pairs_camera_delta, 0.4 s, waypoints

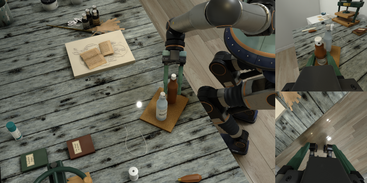R 139 -473 1269, 2 62 79, 43 -72 55, 80. L 119 -2 1015, -7 99 -11, -99 -6 10, 35. Camera 1633, -2 -62 -79

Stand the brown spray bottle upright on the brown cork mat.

R: position x=+0 y=+0 z=+0 | L: position x=+0 y=+5 z=+6 grip=-5
